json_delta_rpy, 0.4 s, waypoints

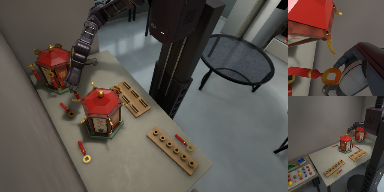R 518 -125 227, 34 -24 -91, 55 83 -1, 22, tips 13 15 104, 12 62 105, 5 37 58, -8 34 52, -18 33 47. Base. Camera 632 480 910, -45 -43 -78, -79 60 12

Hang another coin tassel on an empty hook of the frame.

{"arm": {"position": {"x": 39.2, "y": 40.9, "z": -5.6}, "rotation": {"roll": -1.6, "pitch": -4.6, "yaw": -5.7}, "grip": 0.09, "thumb": {"thumb_x": 0.1, "thumb_y": 4.1, "thumb_z": -0.6}, "index": {"index_x": 0.4, "index_y": -4.3, "index_z": -0.7}, "middle": {"middle_x": 0.0, "middle_y": 0.0, "middle_z": -0.1}, "ring": {"ring_x": 0.0, "ring_y": 0.1, "ring_z": 0.4}, "little": {"little_x": 0.3, "little_y": 0.0, "little_z": 0.6}}, "base": {"forward": 0.0, "left": 0.1, "turn_left": 0.0}}
